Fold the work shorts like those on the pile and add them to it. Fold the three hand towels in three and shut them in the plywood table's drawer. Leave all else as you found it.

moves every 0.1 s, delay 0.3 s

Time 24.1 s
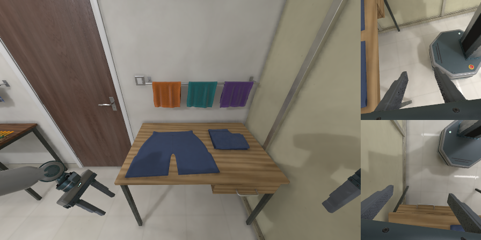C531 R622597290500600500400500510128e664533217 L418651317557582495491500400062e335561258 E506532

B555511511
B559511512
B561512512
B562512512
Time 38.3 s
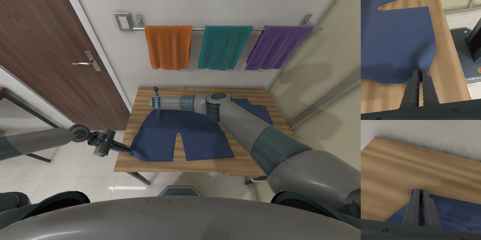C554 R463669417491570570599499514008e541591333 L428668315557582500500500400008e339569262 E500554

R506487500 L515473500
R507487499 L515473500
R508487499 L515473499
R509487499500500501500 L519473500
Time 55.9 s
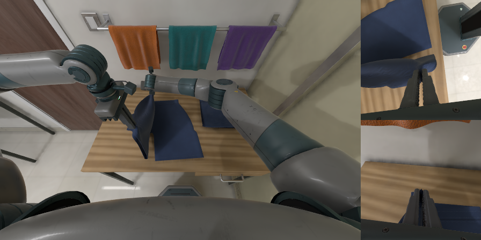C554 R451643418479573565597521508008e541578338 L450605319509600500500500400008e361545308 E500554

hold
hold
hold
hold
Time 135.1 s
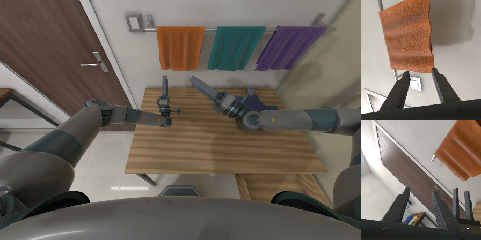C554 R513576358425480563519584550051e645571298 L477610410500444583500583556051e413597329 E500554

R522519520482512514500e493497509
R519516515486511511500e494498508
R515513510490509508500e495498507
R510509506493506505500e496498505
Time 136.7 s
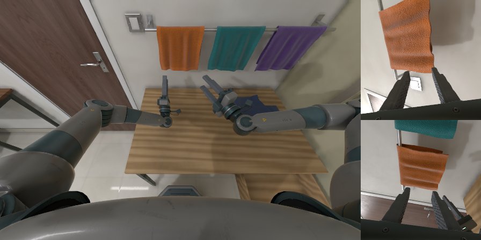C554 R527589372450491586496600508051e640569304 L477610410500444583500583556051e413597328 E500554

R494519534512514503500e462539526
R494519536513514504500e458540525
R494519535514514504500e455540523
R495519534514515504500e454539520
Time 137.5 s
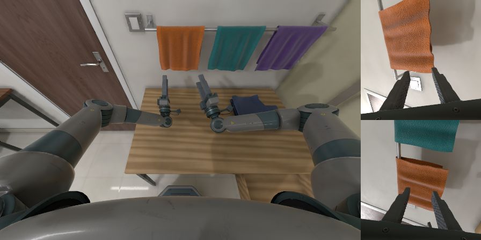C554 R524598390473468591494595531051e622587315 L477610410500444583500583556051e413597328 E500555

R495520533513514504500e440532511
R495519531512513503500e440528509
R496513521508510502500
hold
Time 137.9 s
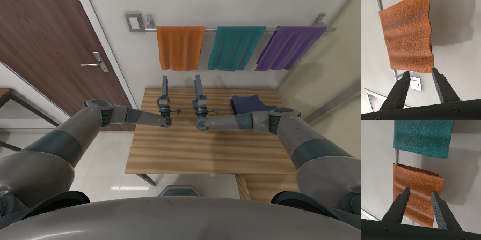C554 R523605403491452587497588548051e605599320 L477610410500444583500583556051e413597328 E500554

R501500502501502501500
hold
hold
R500499507502500500503 L499499506503500500503
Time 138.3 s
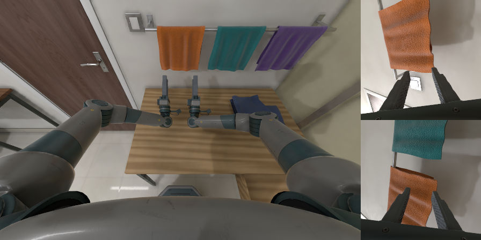C554 R522610409501444583501583556051e589607322 L477610410500444583500583556051e414597328 E500554

R499499515505500500507 L498499514505500500507
R499498521507500500500 L497498519507500500500
R499499522507500499504 L497498520507500500504
R500498522507500499500 L497498520508500500500
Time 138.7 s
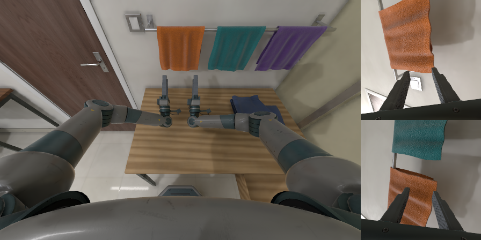C554 R522610411501443582500582557058e588607322 L476610411500443582500582557058e414597329 E500554

R500497521507500500500 L497497519507500500500
R500494519 L498493517505500500500
R500490516 L498489516
R501486514 L500486514
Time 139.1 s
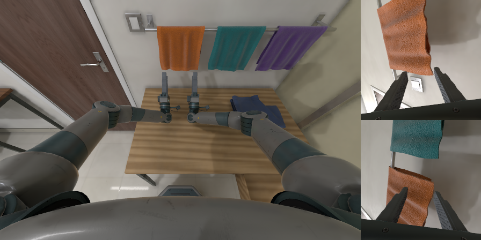C554 R522610419501435576501576565062e580608323 L475610419500435576500576565062e420599328 E500554

R501485513500500500500 L500485513
R500485514 L500485513
R500486513 L500487513
R500490509 L500491509
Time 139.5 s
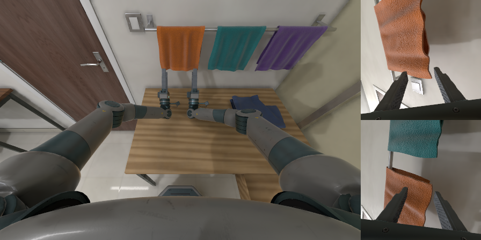C554 R522607425501433574500574567062e574607325 L475607424500433574501574567062e425599329 E500554

hold
L500497500
hold
hold
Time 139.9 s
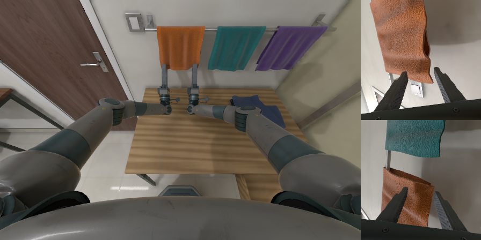C554 R522603429501433574501574567062e573604327 L475603429500433574500574567062e426597331 E500554

hold
hold
hold
R501498498
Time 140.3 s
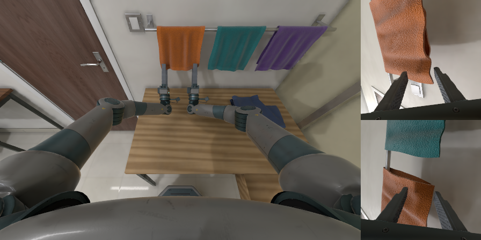C554 R522603430501433574500574567062e573604327 L475603429500433574500574567062e426597331 E500554

hold
hold
hold
hold
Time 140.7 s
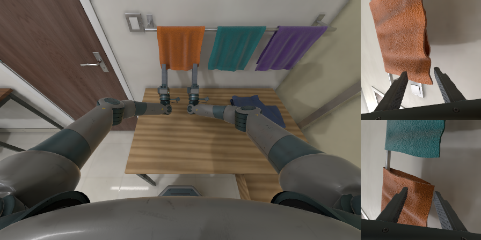C554 R522603430501433574501574567062e573604327 L475603429500433574500574567062e425597331 E500554

hold
hold
R500499499500500500528
hold
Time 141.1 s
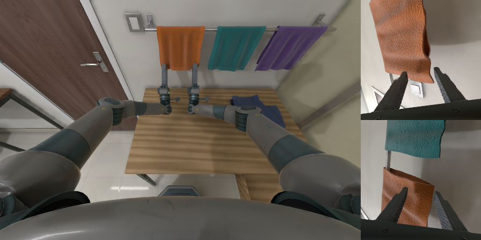C554 R522603429501433574501574567062e573604327 L475603429500433574500574567062e425597331 E500554

hold
hold
hold
hold
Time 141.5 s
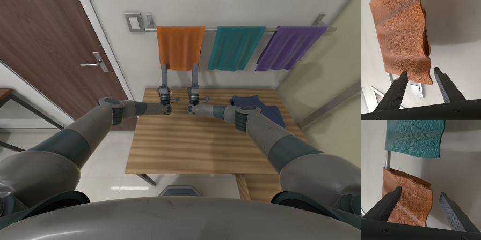C554 R522603430501433574501574567090e573604327 L475603429500433574500574567062e425597331 E500554

hold
hold
hold
hold
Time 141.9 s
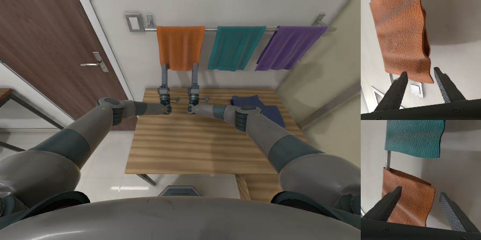C554 R522603430501433574501574567090e573604327 L475603429500433574500574567062e425597331 E500554

hold
hold
hold
hold
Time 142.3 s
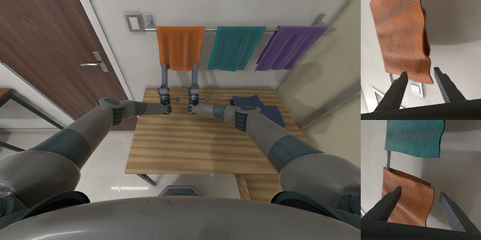C554 R522603430501433574501574567090e573604327 L475603429500433574500574567062e425597331 E500554

hold
R501499498500500500485 L500498498500500500490
hold
hold
R500498499 L500499499
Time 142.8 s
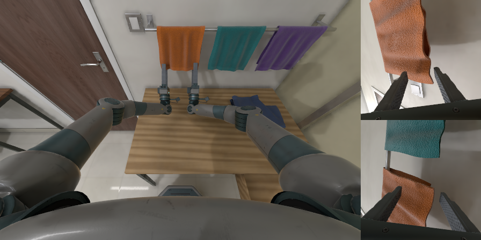C554 R522603430501433574501574567090e573604327 L475603429500433574500574567062e425597331 E500554

R500498499500500500485 L500499499500500500489
hold
hold
R500499498501500500485 L500498499500500500490
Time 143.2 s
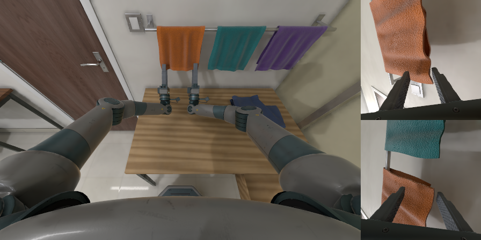C554 R522603430501433575501575567075e574604327 L475603429500433574500574567052e425597331 E500554

hold
hold
R500498499
L500499498
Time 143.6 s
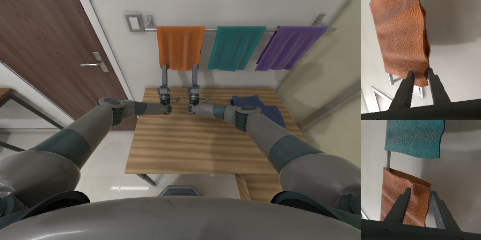C554 R522603430501433574501574567045e573604327 L475603429500433575500575567031e425597331 E500554

R500498499500500500490 L500499498500500500489
R500499498500500500490
R500499498500500500493
hold
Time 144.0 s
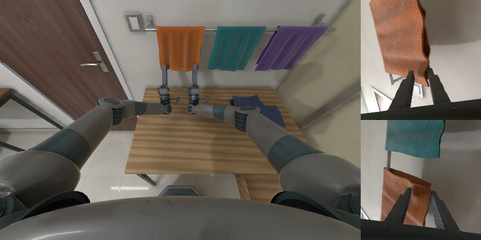C554 R522603430501433574500574567045e573604327 L475603429500433575500575567031e425597331 E500554

hold
hold
R500498499500500500490 L500498499501500500490
R500498499500500500490
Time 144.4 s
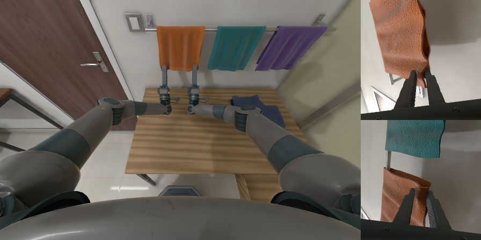C554 R522603429501433574500574567028e573604327 L475603429500433575500575567020e425597331 E500554

R500498499500500500496
L500499498
Le504498501
hold
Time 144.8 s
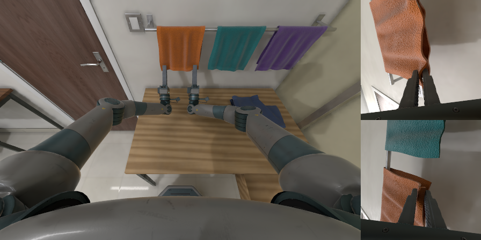C554 R522603430501433574501574567018e573604327 L475603429500433574500574567010e426597331 E500554

R500499498500500500493 L500498499500500500495
R500499498500500500493 L500499499500500500495
R500499498500500500495 L500499499500500500495
R500498499500500500495
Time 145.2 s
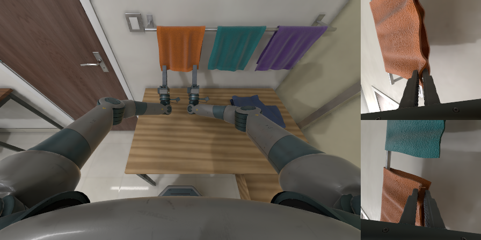C554 R522603430501433574501574567015e573604327 L475603429500433574500574567010e426596331 E500554

hold
hold
hold
R500499498
